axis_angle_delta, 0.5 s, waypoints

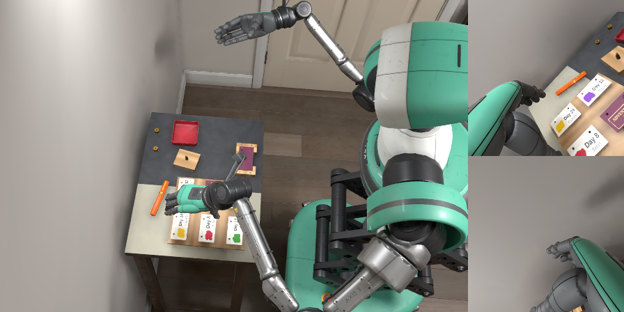R 505 -367 979, 47 87 17, 83 -36 -43, 96, tips 15 -12 123, 21 106 124, 4 106 125, -13 107 122, -28 104 102. L 539 121 835, 0 0 -100, -98 19 0, 96, tips 15 12 123, 21 -106 124, 4 -106 125, -13 -107 122, -28 -104 102. Base. Camera 411 648 1988, 4 -52 -85, -99 -13 4

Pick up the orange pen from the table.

right position: 0.0 0.1 0.0; rotation: -0.96 0.21 -0.19 0.2
left position: 0.0 0.1 0.0; thumb: 0.0 0.0 0.0; index: 0.0 0.0 0.0; middle: 0.0 0.0 0.0
base: 4.2 -4.6 1.0
